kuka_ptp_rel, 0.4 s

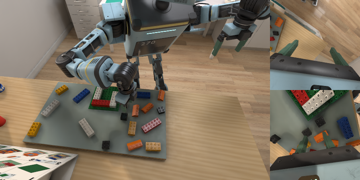R joints 109 52 -68 108 86 -104 5, 497 -273 87, -1 -1 -100, -76 65 0, 50. L joints 150 44 -87 106 116 -106 66, 448 205 280, 0 0 -100, 0 100 0, 110. Torso joints 335. Base. Camera 889 -331 683, -61 15 -77, 24 97 0

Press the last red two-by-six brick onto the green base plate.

R: PTP_REL {A1 3.02, A2 -12.87, A3 -3.61, A4 -14.82, A5 -3.31, A6 1.56, A7 -30.55}
